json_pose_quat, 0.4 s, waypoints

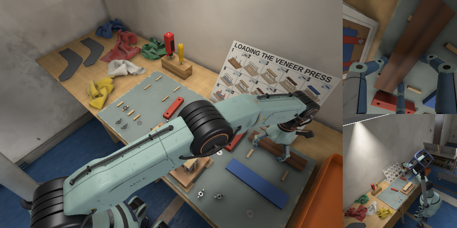R 592 -316 33, -1 -1 -100, -100 5 1, 83, tips 0 -38 147, 46 30 146, -46 30 147. Base. Camera 91 -270 741, 43 43 -79, 64 -76 -7
{"arm": {"position": [0.592, -0.316, 0.033], "rotation": [0.006, 0.689, -0.725, 0.001], "gripper": 0.083, "thumb": [0.000, -0.038, 0.147], "index": [0.046, 0.030, 0.146], "middle": [-0.046, 0.030, 0.147]}, "base": [0.000, 0.000, 0.000]}

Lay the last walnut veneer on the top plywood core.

{"arm": {"position": [0.591, -0.315, 0.051], "rotation": [0.006, 0.692, -0.722, 0.001], "gripper": 0.068, "thumb": [0.000, -0.028, 0.145], "index": [0.046, 0.027, 0.146], "middle": [-0.046, 0.027, 0.147]}}
